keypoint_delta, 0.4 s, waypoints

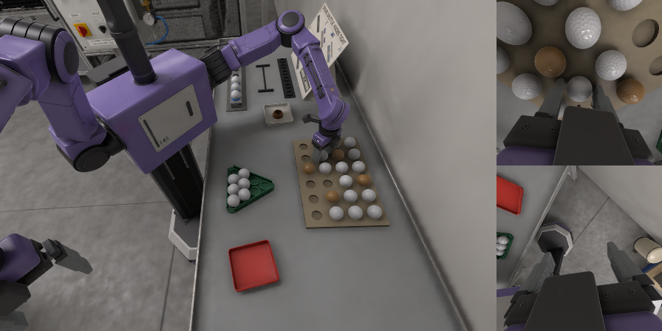R -340 399 66, 0 100 0, -67 0 -75, 94. L 234 711 579, 0 100 0, -79 0 -61, 52. Base. Camera 1623, -5 80 60, 100 7 0

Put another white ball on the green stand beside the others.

L498479500537500529464500472 B500500500
